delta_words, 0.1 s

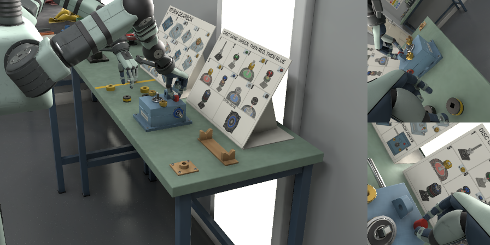R -22 599 1524, 0 100 -1, 77 1 64, 6, tips 13 27 104, 13 53 105, 6 38 53, -9 36 47. L -204 626 1709, 1 100 0, -63 1 78, 27, tips 12 -12 105, 13 -66 106, 5 -37 62, -8 -34 55. Base. Camera 695, 0 42 91, 100 -1 0

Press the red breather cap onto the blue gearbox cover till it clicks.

R near 1 close 6t501514495i503484494m500500500r500500500 L right 0 open 1t500500500r500500501 B500500500
